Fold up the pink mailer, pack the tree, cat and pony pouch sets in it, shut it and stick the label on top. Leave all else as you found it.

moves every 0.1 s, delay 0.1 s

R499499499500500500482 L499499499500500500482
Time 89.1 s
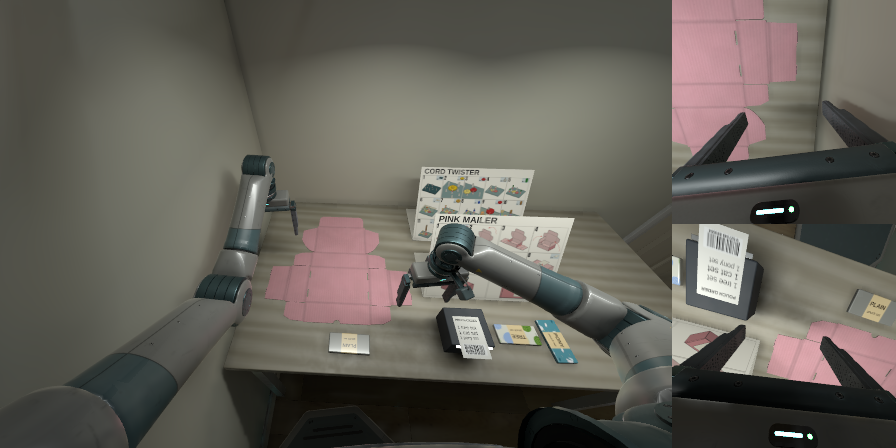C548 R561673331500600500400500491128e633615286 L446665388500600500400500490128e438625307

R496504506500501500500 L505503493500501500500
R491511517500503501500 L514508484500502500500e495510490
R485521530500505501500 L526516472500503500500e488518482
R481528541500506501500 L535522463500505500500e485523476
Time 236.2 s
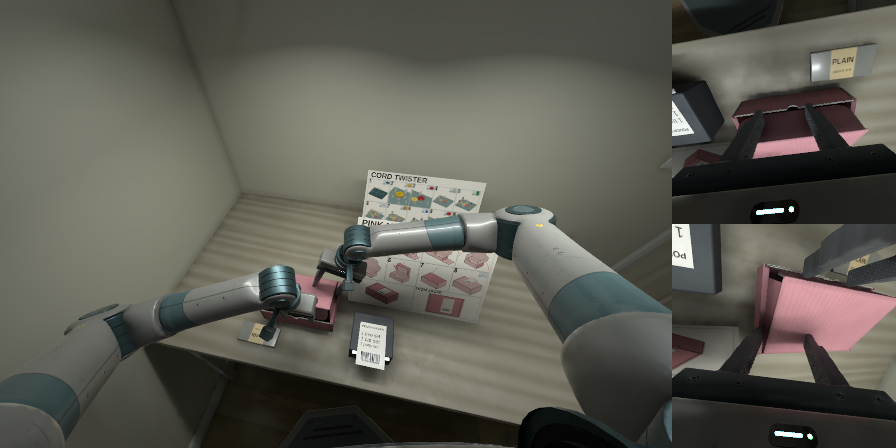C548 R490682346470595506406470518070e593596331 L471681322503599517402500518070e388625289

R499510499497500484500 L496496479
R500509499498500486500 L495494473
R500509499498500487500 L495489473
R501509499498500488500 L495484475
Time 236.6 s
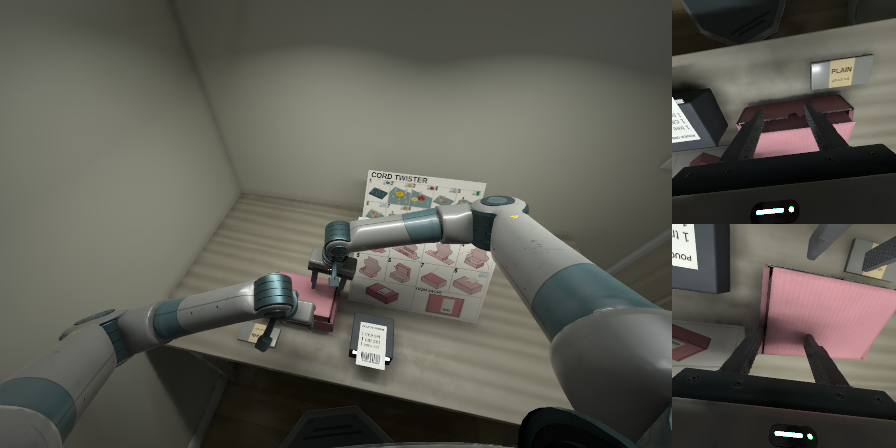C548 R490684346487599502403487518070e582594336 L470680316504598517402500518070e387626287

R501509499498500488500 L497478481e497495503
R501509499498500489500 L498476487
L499481493
hold
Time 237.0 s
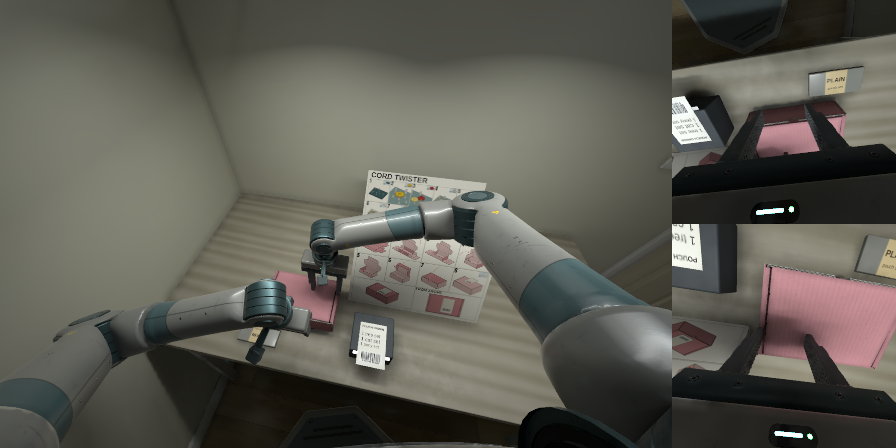C548 R490685346498600500402498518070e572593338 L469675311504598518402500518070e385626286

hold
hold
hold
hold
hold
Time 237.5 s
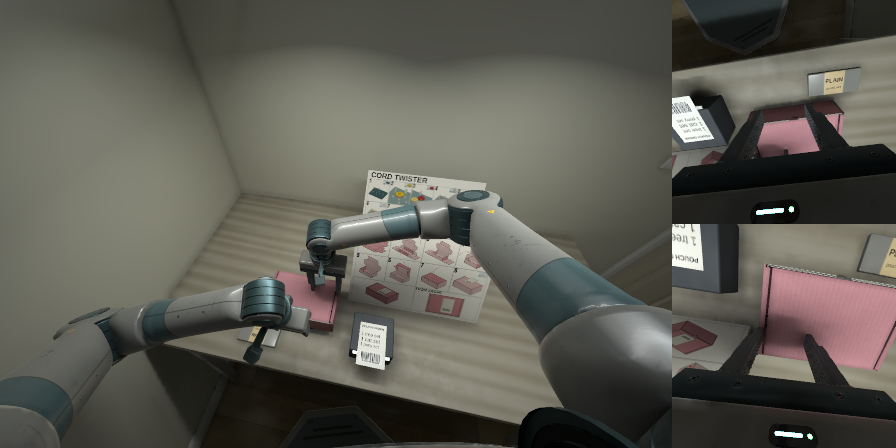C548 R490685346501600500402501518070e570593339 L469672310504598517402500518070e385625287

hold
L501499500
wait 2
R502490499 L505499502500497496460
R506477498500500501500 L510499505501493492460
R522468496500497501500 L515498508501489488460
R540468493500495501500 L518497509502486485487
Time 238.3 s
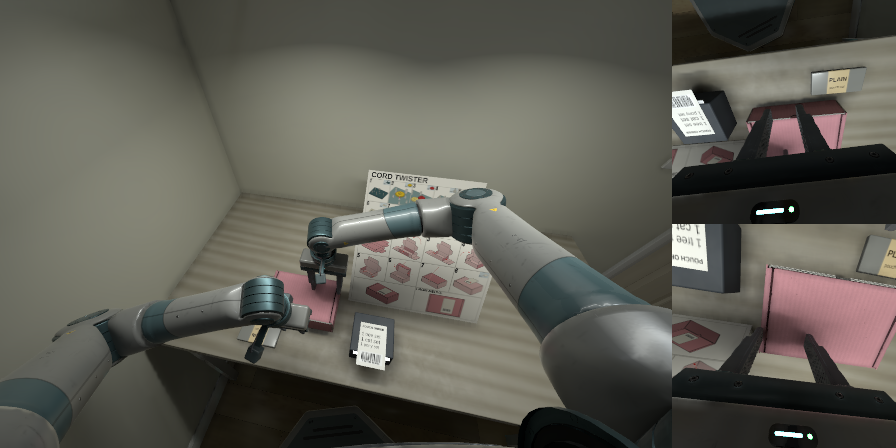C548 R491684346501600500402501518070e571592338 L470672311506598517401504516041e385625286

R558475489500492500500 L521497511502485483500
R567481488500491500500 L522497512503484482500
R570485488500491500500 L521497513503484481500
R570487489500491500500e566478481 L521496513503484481500
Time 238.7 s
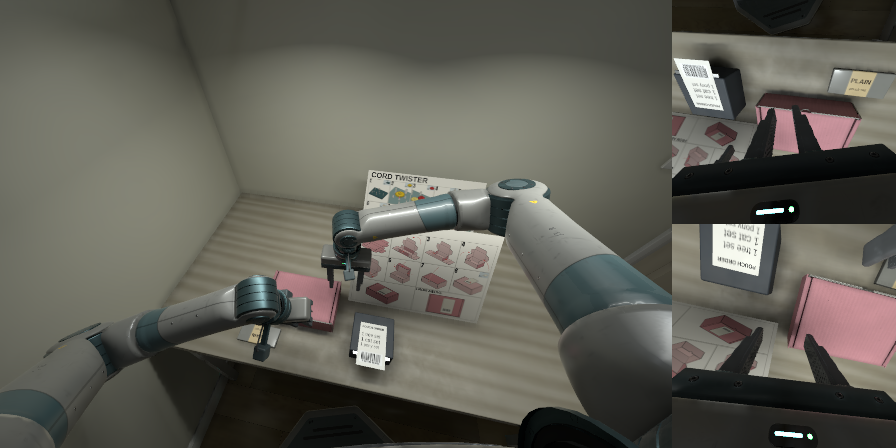C548 R505675344500600500401500511070e587585338 L476671314520596521402520501028e384629281

R570487489499491500500 L520495513503484481500
R570487488499490500500 L520495513503484481500
R570487488499491500500 L520496513502484481500
R568487488500491499500 L520496513502484481500
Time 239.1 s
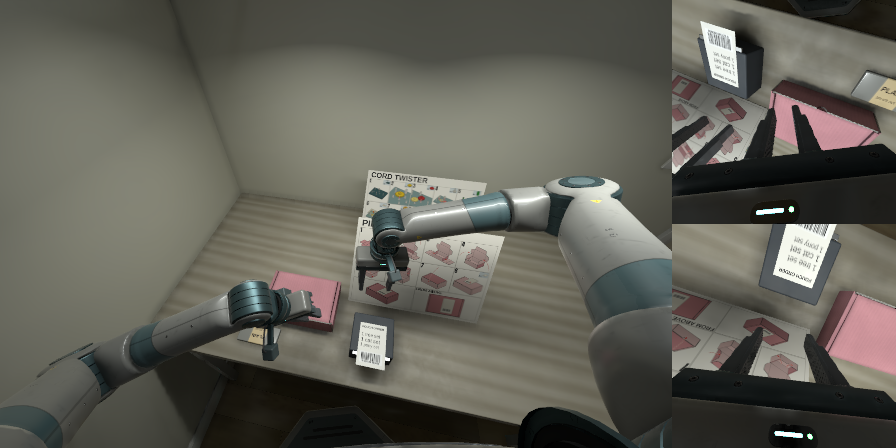C548 R530670340500600500400500500070e608578331 L483670319536588530411542483028e382633273

R559489489500492499500 L520495513502484481500e503515473
R547491491500493499500 L519495513503483481500e505516472
R529494494 L518495514503483481500e508517471
L518495514503483481500
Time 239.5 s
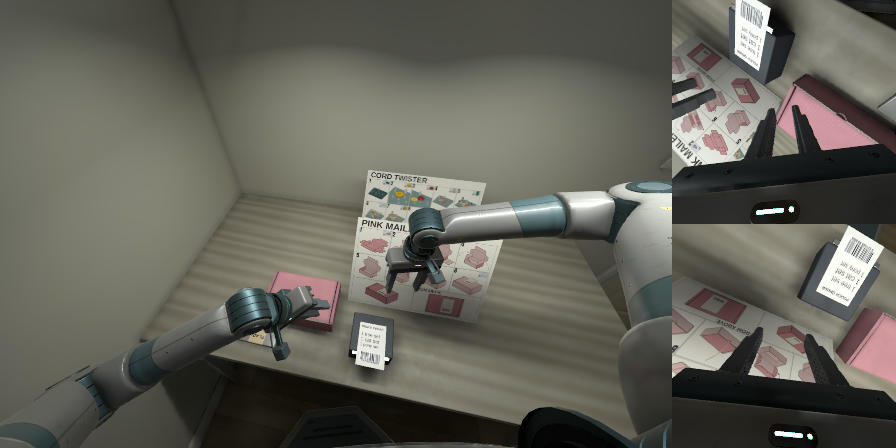C548 R548667338500600500400500491070e625573320 L489669324547579539426560469028e383638264

L518494514503484481500
L517494513503485482500
R500499499 L514495511503487484500
L511496509502489487500
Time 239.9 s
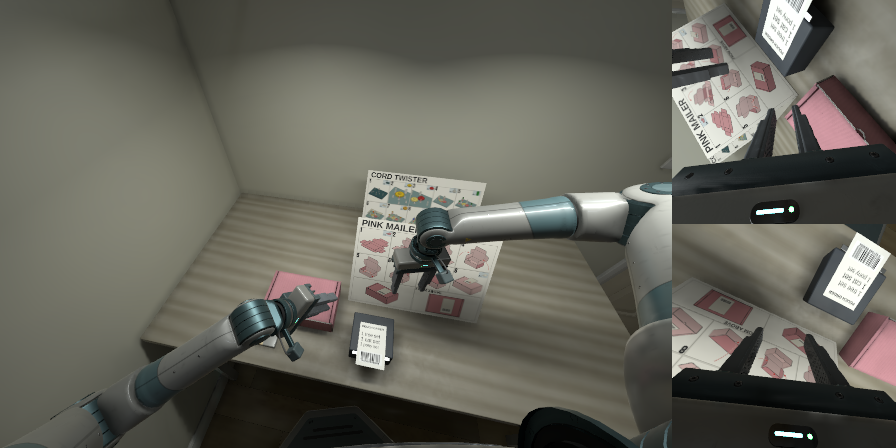C548 R550667337500600500401500490070e628572318 L495668329554567550446574460028e387644255

L507497505
L504498503501496496500
hold
hold
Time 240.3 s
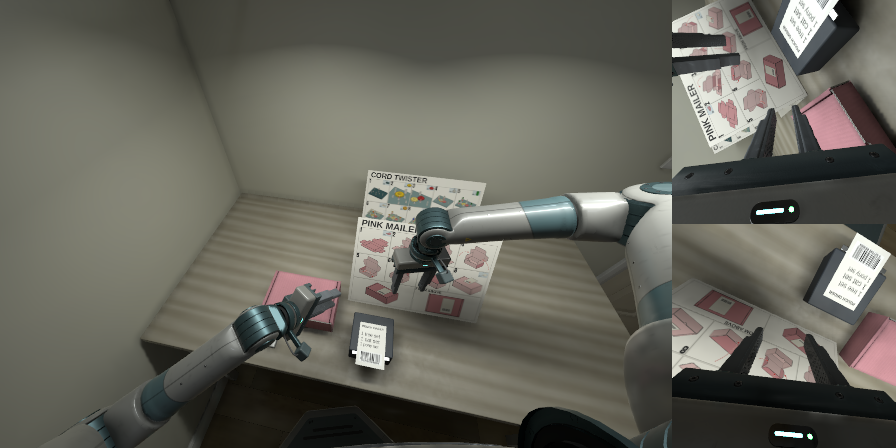C548 R550667337500600500401500490070e628572318 L498667331556562555456579457028e391648249

L499499499
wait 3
L498499498
hold
hold
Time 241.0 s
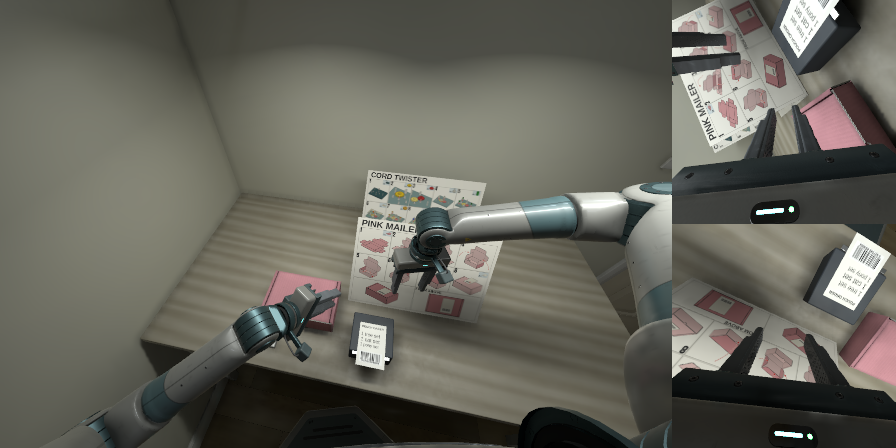C548 R550667337500600500401500490070e628572318 L498667331556562555456579457028e392648248

hold
hold
B498498503
B494492512
B487483526
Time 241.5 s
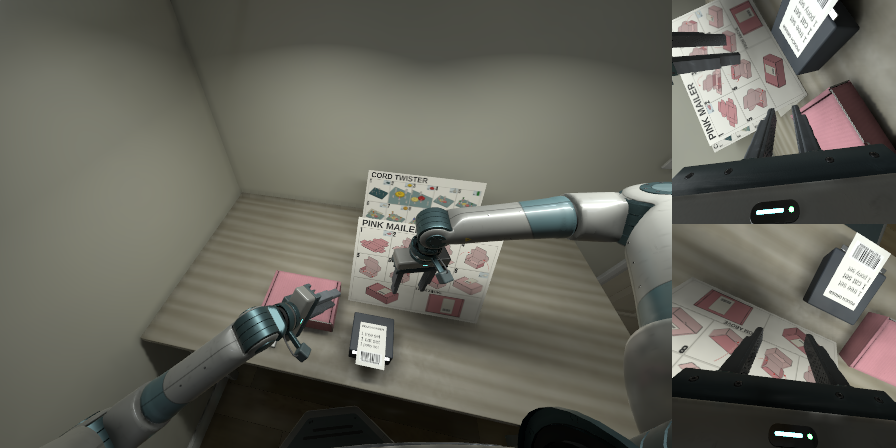C548 R551667337500600500401500490070e629572318 L498667330556562555456579457028e391648248

B481473540
B475464552
B470457562
B467452571
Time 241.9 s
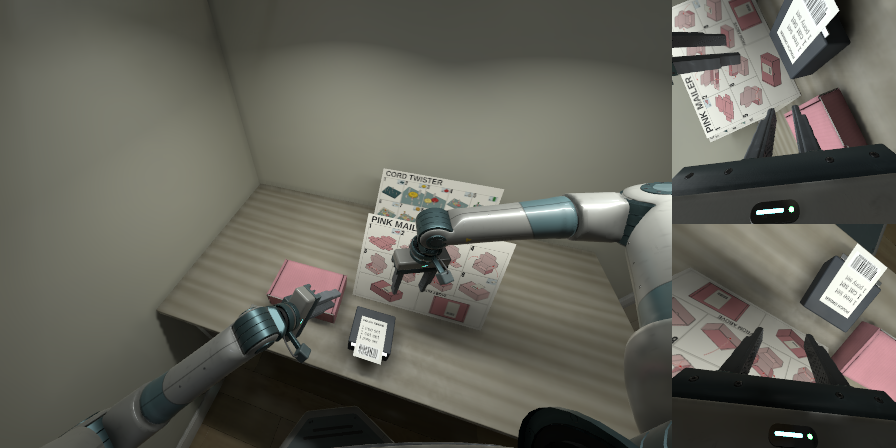C548 R551666337501600500401501490070e629572316 L498667330556561555456579457028e391648251

B465448576
B464446579
B464446579
B466448576
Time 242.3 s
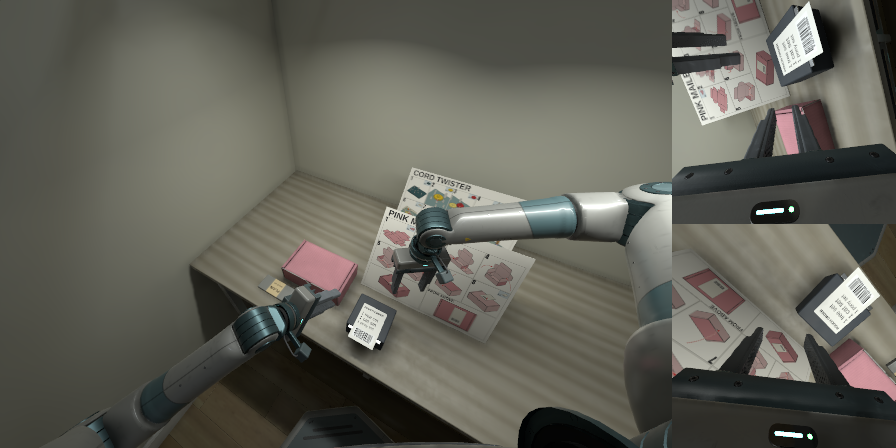C548 R551667337500600500401500490070e629572317 L497667331556562555456579457028e390648253

B468451571
B471457563
B475465553
B481473540
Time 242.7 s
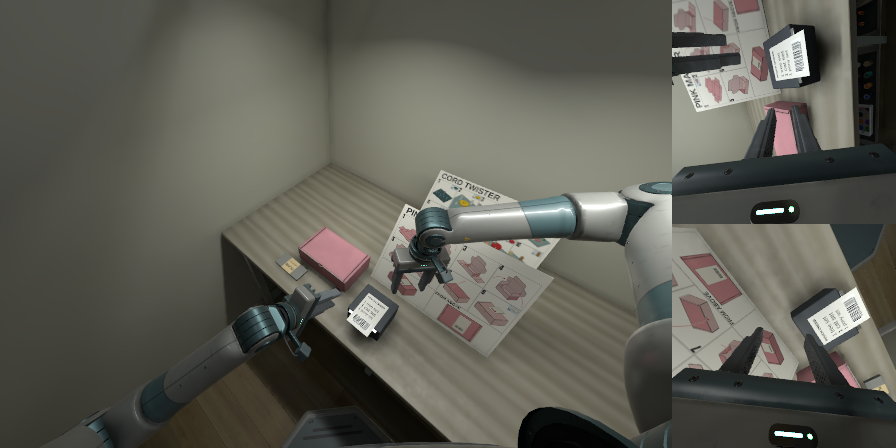C548 R550667338500600500401500490070e627572318 L497667331556562555456579457028e389648252

B487482527
B494491514
hold
hold
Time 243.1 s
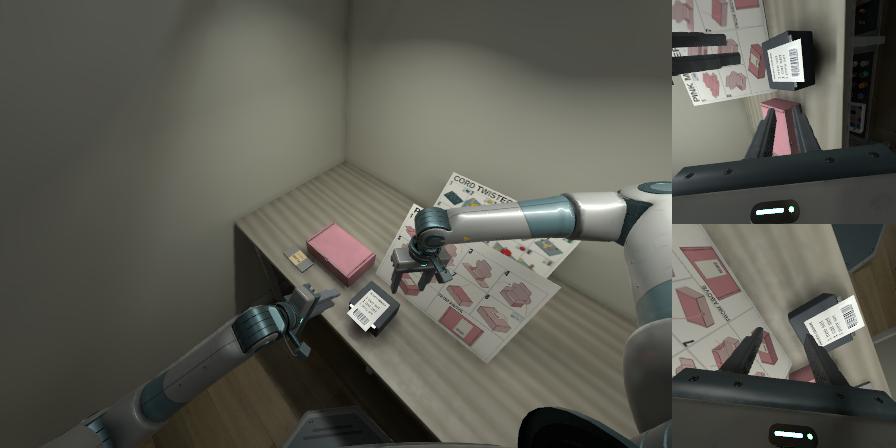C548 R550667338500600500401500490070e627572319 L497667331556562555456579457028e390648249

hold
hold
hold
L506507488
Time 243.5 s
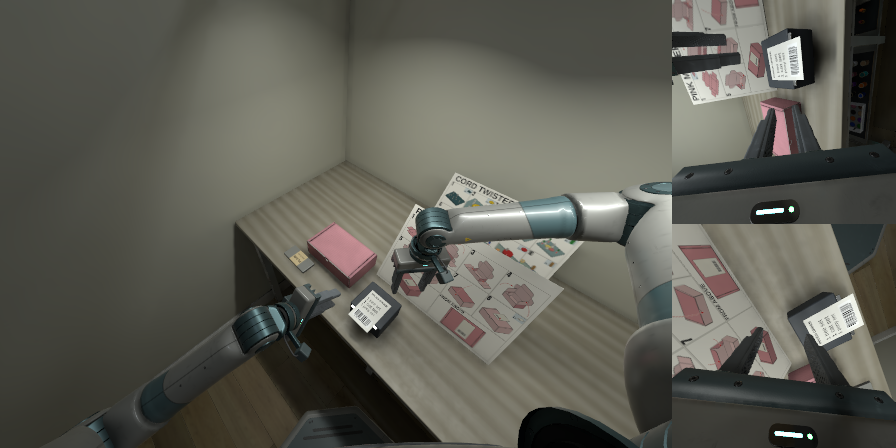C548 R551667337500600500401500490070e629572318 L497667330556562555456579457028e392648248

L511517478
L518529464
L522534457500501500500
L522532457e516511461
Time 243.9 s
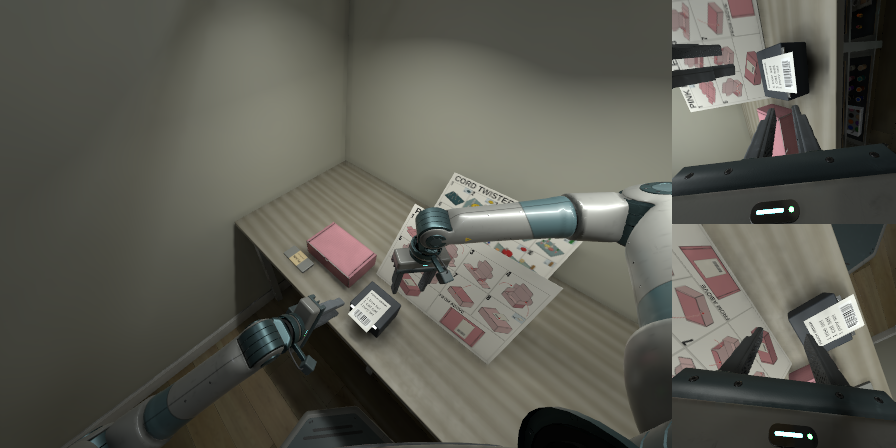C548 R551667337500600500401500490070e628572318 L501672324556562555456579457028e394650242

L518526465e512508469
L511517477
hold
hold
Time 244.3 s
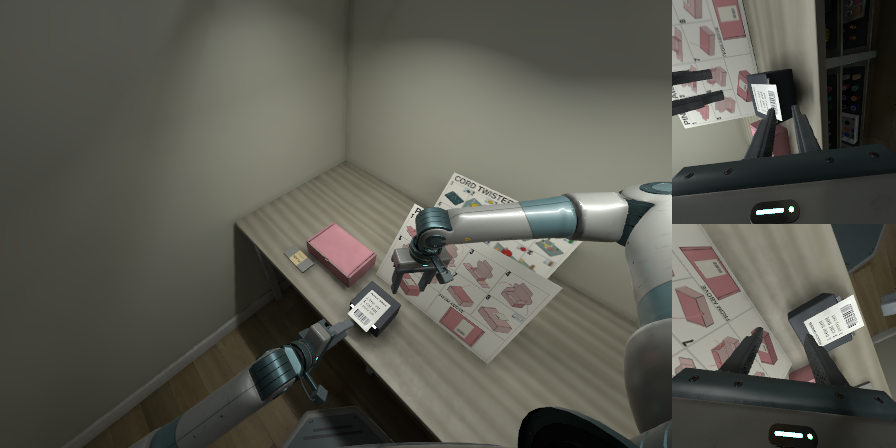C548 R550667337500600500401500490070e628572319 L506681314556562555456579457028e398653231

hold
R499499499 L500499498
hold
L504502502
L512507508500499500500
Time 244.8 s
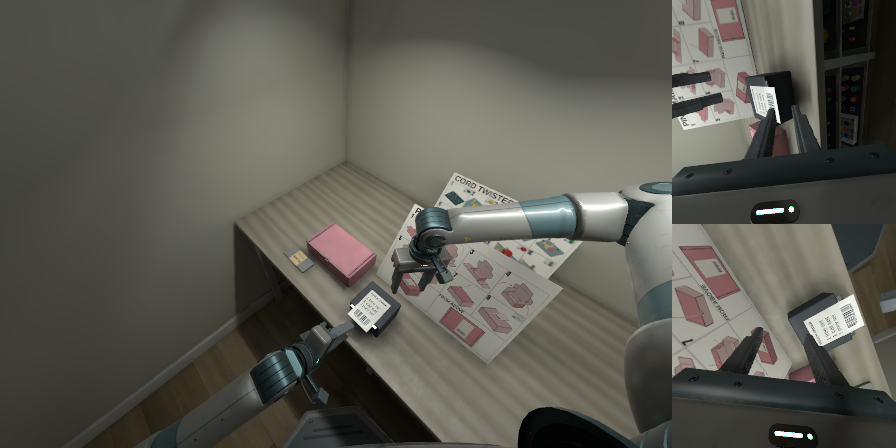C548 R550667337500600500401500490070e628572318 L507681313556562555456579457028e399653230

L518509513
L519508515
L518504515
L516501514
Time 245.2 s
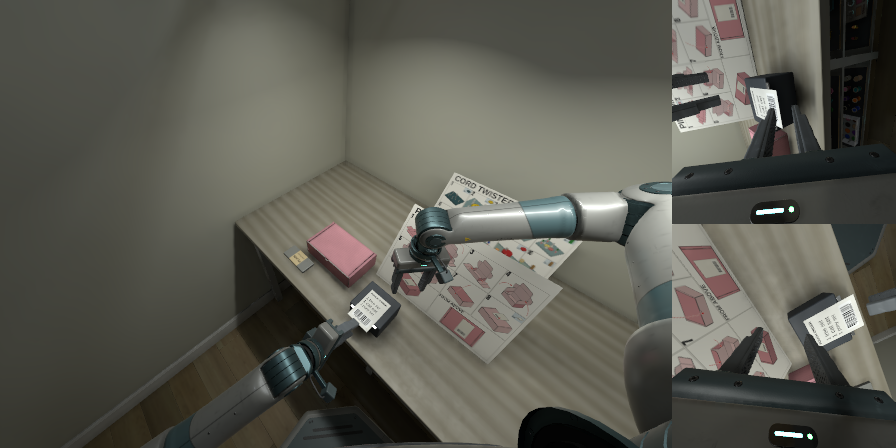C548 R550667337500600500401500490070e628572318 L511683316556562555456579457028e404655232

L513499511
hold
hold
hold
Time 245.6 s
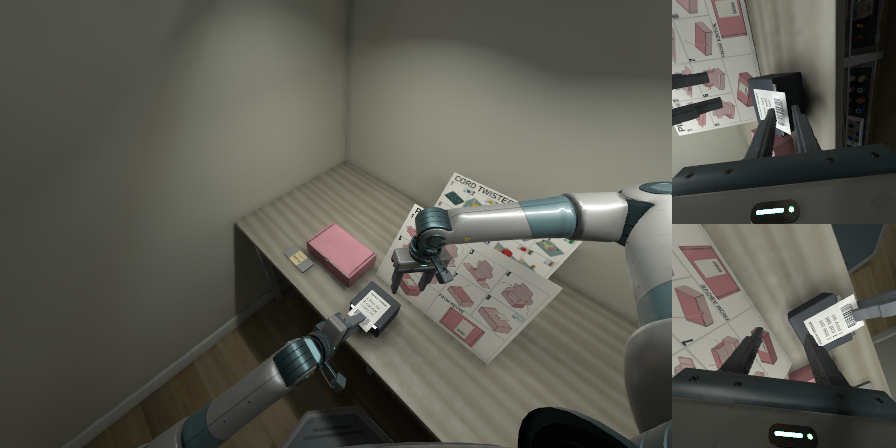C548 R550667337500600500401500490070e628572318 L516684321556562555456579457028e409657236

hold
hold
hold
L499500500
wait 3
R496500505500506500460 L498498499500500500472
R493502512500512500500 L498496499
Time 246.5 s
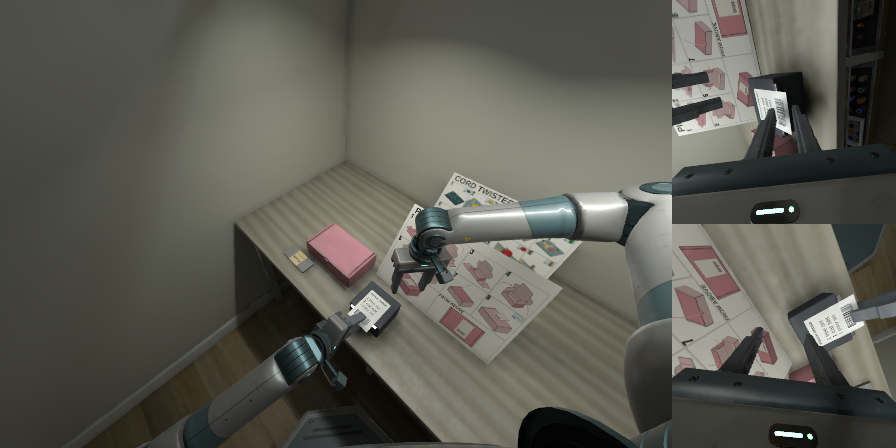C548 R550667337500600500401500490070e628572318 L516684321556562555456579457028e409657236

R490503519500518500500 L498495499
R488505524500522500500 L498498498e498499503
R488505527500525500500 L496494496e497499504
R487505527501526500500 L494487494499500502500e496498505
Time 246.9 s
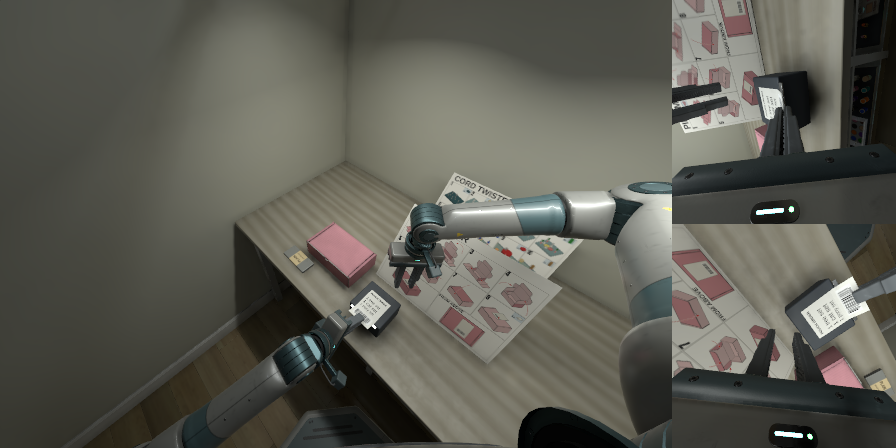C548 R548668343500600500400500506030e625573321 L516682322557560556457580458002e409657237

R486504527501526500500 L491476491e495498506
R485504526501526500500 L489464488e495498507
R486505526501526500500 L489454489e497498511
R487505527501526500500 L489451493e498498516
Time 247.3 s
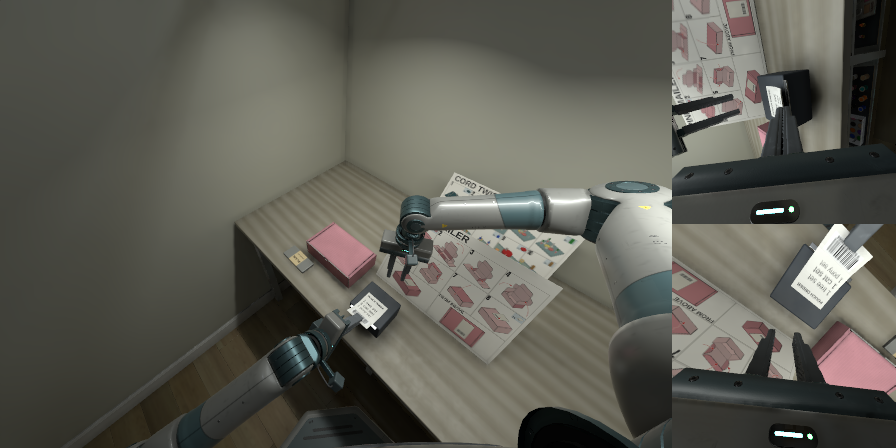C548 R544670351500600500406500534030e620576324 L514676319556561556456579457000e407656237

R487506528501526500500 L489454511e498496529
R487505527500526500500 L490462531e498492544
R488504524500523500500 L490472551e497488554
R490503519500518500500 L490480562e496485558
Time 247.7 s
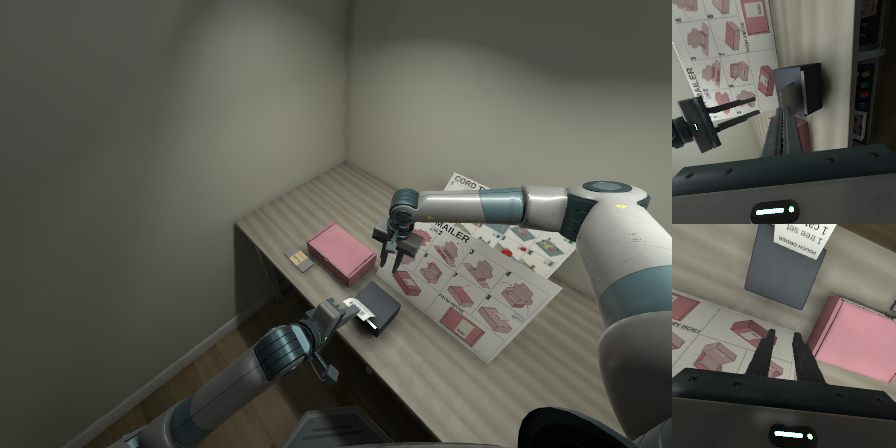C548 R540672360500600500419500559030e614578328 L511661321556562556456579457000e407655244

R494502511501511500500 L489485567e495482556
R497500505501506501500 L488488569e494480553
R499499501 L488492569e494479550
L488496569
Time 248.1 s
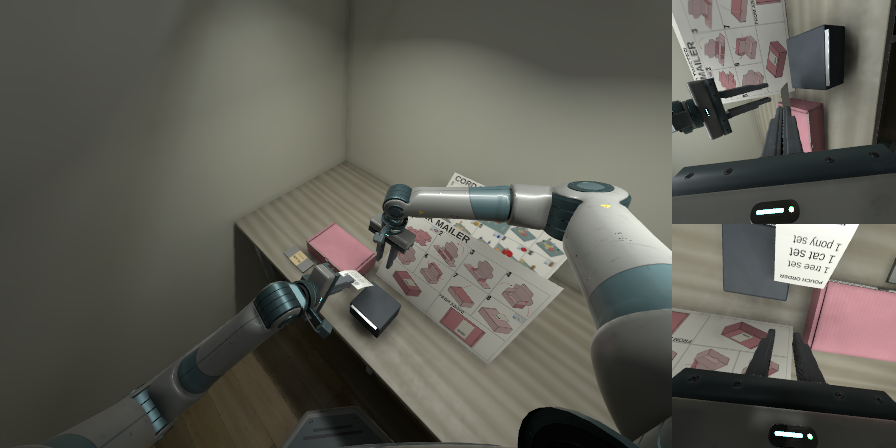C548 R538673364500600500430500571030e610580329 L508656341556562555456579457000e406650261

L488501570
L488505570
L488509569
L488511566e503479536
